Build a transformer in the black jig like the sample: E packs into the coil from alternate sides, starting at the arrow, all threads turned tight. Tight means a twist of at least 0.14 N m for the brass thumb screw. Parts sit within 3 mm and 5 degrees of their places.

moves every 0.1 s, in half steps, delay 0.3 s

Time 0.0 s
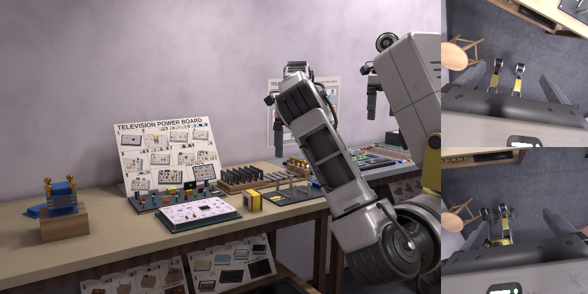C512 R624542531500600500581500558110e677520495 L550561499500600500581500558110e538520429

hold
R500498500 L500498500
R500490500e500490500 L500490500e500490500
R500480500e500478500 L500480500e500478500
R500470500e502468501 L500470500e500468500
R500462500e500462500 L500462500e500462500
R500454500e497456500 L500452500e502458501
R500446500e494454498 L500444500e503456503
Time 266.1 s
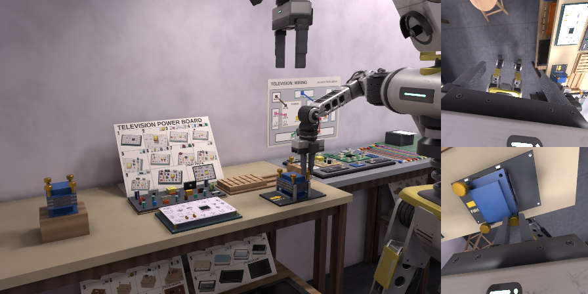C512 R578599575500600500599500516018e639520606 L538502459500600500482500598110e596463419

R498500499500624500500e507516498
R498500499500624500500
R498498499500624500500e503516497
R498498499500624500500
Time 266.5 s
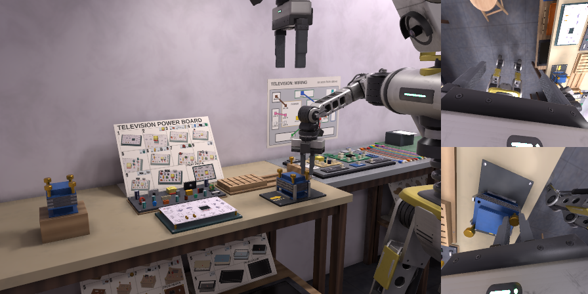C512 R578599575500600500581500442018e640522606 L538502459500600500482500598110e596463419

R498498499500624500500e503516497
R498498499500624500500
R498498499500624500500e505518497
R500498500500622500500
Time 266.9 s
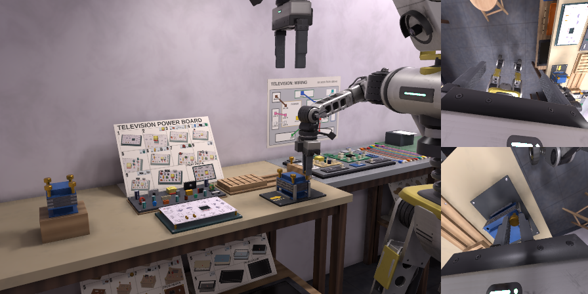C512 R578599575500600500493500400018e641526605 L538502459500600500482500598110e596462419

R500498500500622500500e507520495
R498498499500624500500
R498498499500624500500e507522495
R498498499500624500500
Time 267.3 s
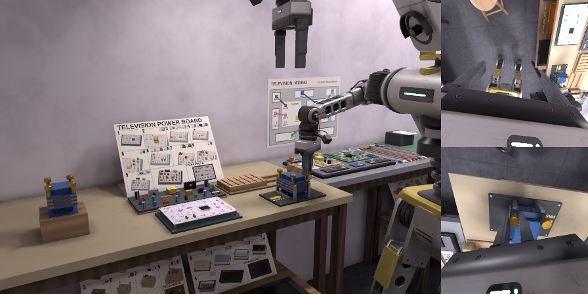C512 R578599575500600500418500443018e642529604 L538502459500600500482500598110e596462419

R500498500500624500500e503522493
R500498500500624500500e506524492
R500498500500616500500
R500498500500574500500e504514495
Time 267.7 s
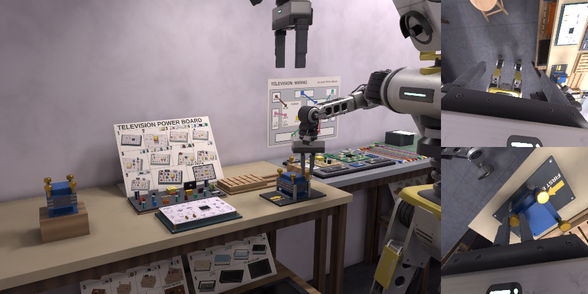C512 R578599575500600500402500518018e643532604 L538502459500600500482500598110e596462419

hold
R498498499500504500500
hold
hold
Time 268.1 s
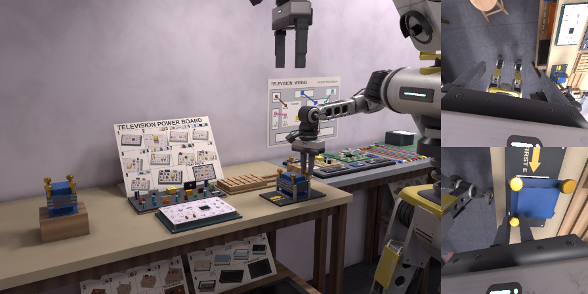C512 R578599575500600500434500575018e645536602 L538502459500600500482500598110e596462419

R500498500500500500510
hold
hold
hold
R500502500500492500500
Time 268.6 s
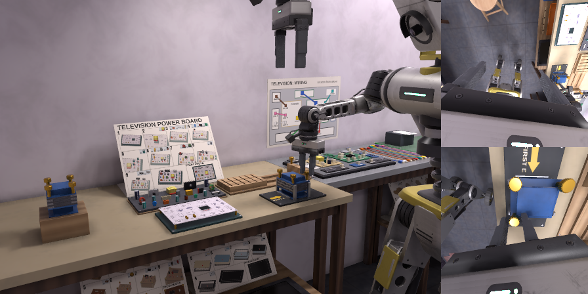C512 R578599575500600500434500575028e645537602 L538502459500600500482500598110e596462419

R500500500500450500500e497492503
R500500500500406500500
R501500498500384500500e492476507
R500500500500380500500e493480505
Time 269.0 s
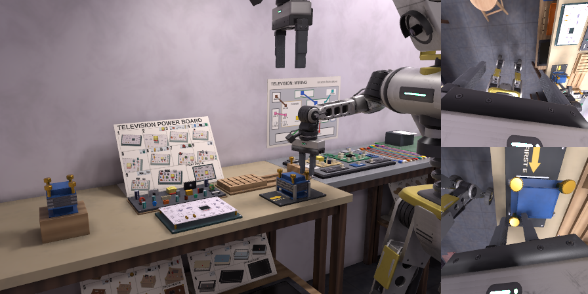C512 R578599575500600500430500571028e645537602 L538502459500600500482500598110e596462419

R500500500500378500500
R500500500500378500500e493482505
R500500500500378500500
R500500500500378500500e495486503
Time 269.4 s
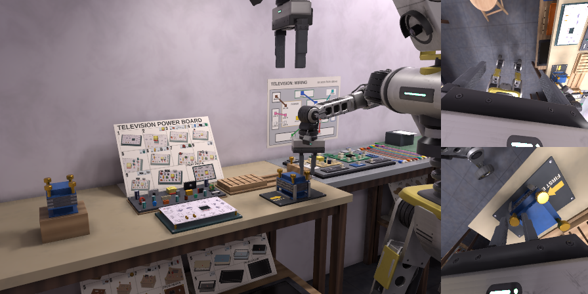C512 R578599575500600500400500496028e643532604 L538502459500600500482500598110e596462419

R500500500500378500500
R500500500500380500500e495486503
R500500500500380500500
R500500500500378500500e497486503
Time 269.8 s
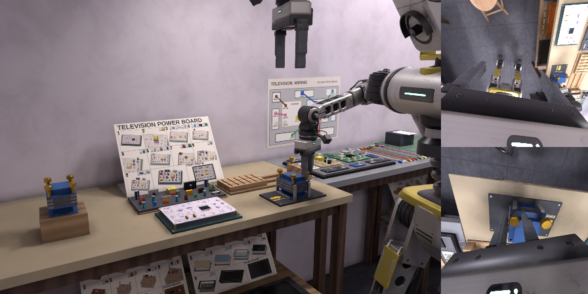C512 R578599575500600500441500420028e642528605 L538502459500600500482500598110e596462419

R500500500500378500500
R500500500500378500500e499492502
R500500500500378500500
R500500500500380500500
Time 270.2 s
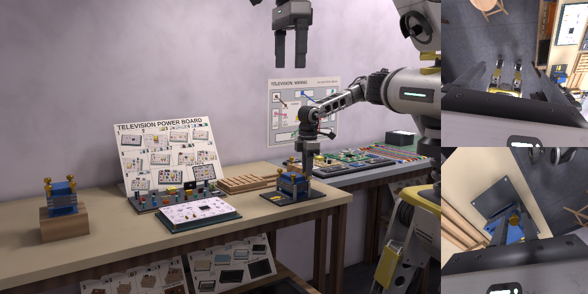C512 R578599575500600500524500403028e640525605 L538502459500600500482500598110e596462419

R500500500500380500500e496486502
R500500500500378500500
R500500500498378499500e499492502
R500500500498378499500
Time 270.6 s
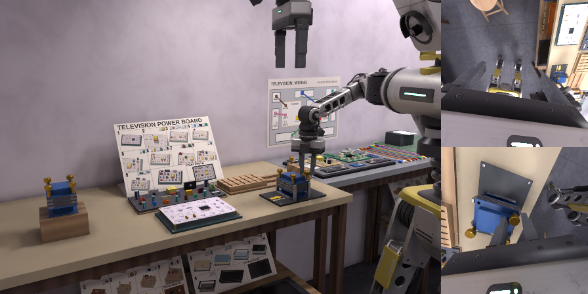C512 R578599575500600501595500467028e639521606 L538502459500600500482500598110e596462419

R500500500500378500500e499492502
R500502500500378500500
R500500500500378500500e499492502
R500500500500380500500
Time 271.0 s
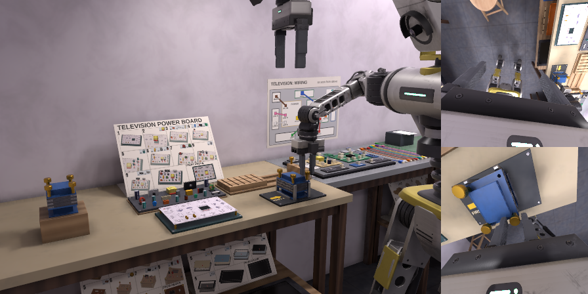C512 R578599575500600500590500543028e638520606 L538502459500600500482500598110e596462419

R500500500500380500500
R500500500500386500500e494490501
R500500500500428500500
R500500500500472500500
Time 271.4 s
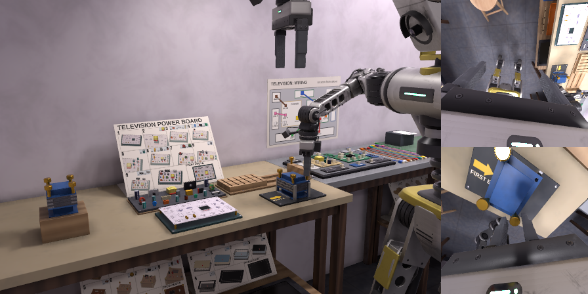C512 R578599575500600500524500597028e638518606 L538502459500600500482500598110e596462419

hold
hold
R502500501500502500482
hold
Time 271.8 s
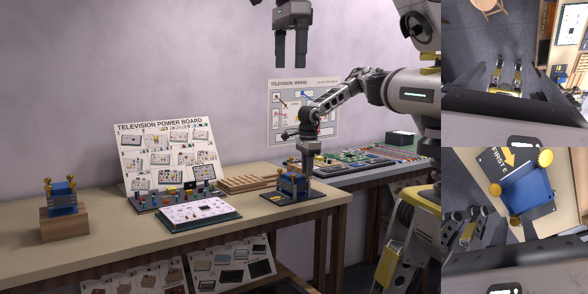C512 R578599575500600500480500598028e637516606 L538502459500600500482500598110e596462419

R501500498500500500500
hold
R501500498500508500500
R501500498500550500500e503508500
R501500498500594500500
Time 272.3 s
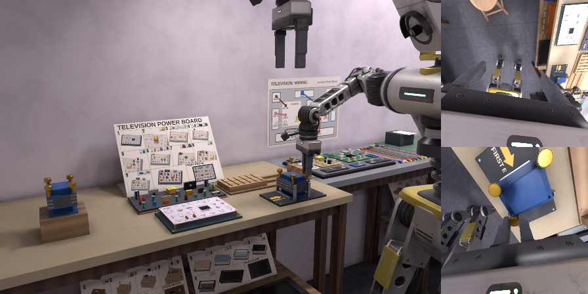C512 R578599575500600500481500598018e637516606 L538502459500600500482500598110e596462419

R501500498500618500500e506512499
R501500498500622500500
R501500498500624500500e503512500
R501500498500624500500
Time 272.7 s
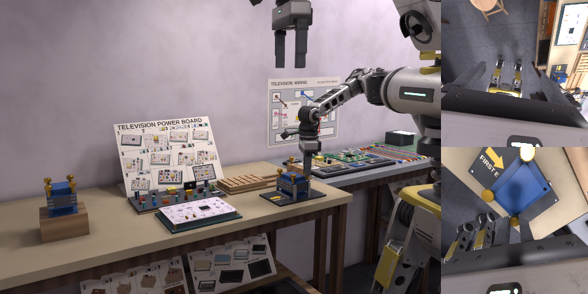C512 R578599575500600500515500599018e637517606 L538502459500600500482500598110e596462419

R501500498500624500500e504510501
R500500497500624500500
R500500497500624500500e507514498
R500500497500624500500
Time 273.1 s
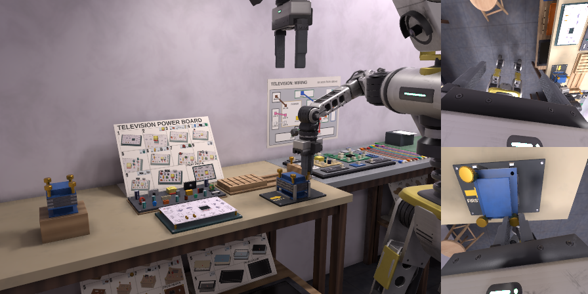C512 R578599575500600500586500551018e638519606 L538502459500600500482500598110e596462419

R500500497499624502500e505514497
R500500497499624502500e508516496
R498500499500622500500
R498500499500622500500e507518498
